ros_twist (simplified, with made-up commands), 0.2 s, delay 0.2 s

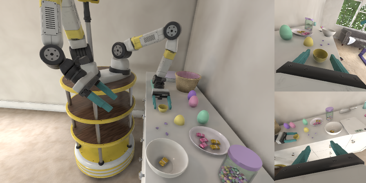R 540 -227 190, 54 54 -64, 71 -71 0, 81. L 542 131 28, 72 -62 -31, -65 -76 0, 82. Camera 961 -473 474, -66 61 -44, 66 75 4

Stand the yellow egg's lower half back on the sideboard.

right_twist: {linear: {x: 0.000, y: 0.000, z: 0.000}, angular: {x: 0.00, y: 0.00, z: 0.00}}
right_gripper: {position: 0.081}
left_twist: {linear: {x: -0.011, y: 0.020, z: 0.042}, angular: {x: 0.09, y: 0.10, z: 0.00}}
left_gripper: {position: 0.082}
